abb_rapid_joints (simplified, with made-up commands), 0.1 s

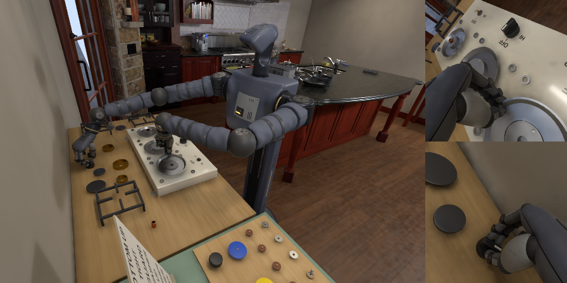R joints 72 39 -70 41 89 -50 -24, 729 -391 28, 0 0 -100, 95 32 0, 14, tips 15 32 124, 24 61 125, 6 61 125, -10 40 66, -21 39 60. L joints 84 2 -89 76 107 -66 -48, 447 -151 84, 4 7 -100, 45 89 8, 0, tips 15 -39 124, 23 -52 125, 5 -51 126, -10 -43 56, -22 -42 50. Torso joints 673. Base. Camera 885 586 645, -60 -62 -50, -74 67 5
T_ROB_R: MoveAbsJ [71.8,39.5,-70.1,41.4,89.0,-50.1,-23.9], v10, fine, tool0;
T_ROB_R: g_MoveTo 14.4;
T_ROB_R: Set_thumb [15.0,31.8,124.3];
T_ROB_R: Set_index [23.6,61.3,125.5];
T_ROB_R: Set_middle [6.4,61.0,125.2];
T_ROB_R: Set_ring [-9.7,40.3,65.9];
T_ROB_R: Set_little [-21.2,38.9,59.8];
T_ROB_L: MoveAbsJ [83.5,1.6,-89.5,76.1,106.9,-65.6,-47.5], v10, fine, tool0;
T_ROB_L: g_MoveTo 0.0;
T_ROB_L: Set_thumb [15.1,-38.9,124.0];
T_ROB_L: Set_index [22.9,-51.7,125.2];
T_ROB_L: Set_middle [5.5,-51.3,125.7];
T_ROB_L: Set_ring [-10.0,-43.2,55.7];
T_ROB_L: Set_little [-21.9,-42.0,50.4];
Set_torso [672.5];
Set_base [0.0,0.0,0.0];

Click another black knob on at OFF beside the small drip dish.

T_ROB_R: MoveAbsJ [71.8,39.4,-70.1,41.3,89.0,-50.1,-24.0], v10, fine, tool0;
T_ROB_R: g_MoveTo 7.2;
T_ROB_R: Set_thumb [15.0,33.3,124.3];
T_ROB_R: Set_index [23.6,55.7,125.5];
T_ROB_R: Set_middle [6.4,56.0,125.2];
T_ROB_R: Set_ring [-9.7,40.6,65.9];
T_ROB_R: Set_little [-20.5,38.8,59.3];
T_ROB_L: MoveAbsJ [84.1,-0.8,-91.6,74.8,104.8,-66.2,-45.8], v100, fine, tool0;
T_ROB_L: Set_thumb [15.8,-54.9,118.0];
T_ROB_L: Set_index [21.4,-44.5,122.4];
T_ROB_L: Set_middle [5.4,-44.4,121.7];
T_ROB_L: Set_ring [-10.3,-42.6,56.0];
T_ROB_L: Set_little [-21.5,-42.0,50.3];
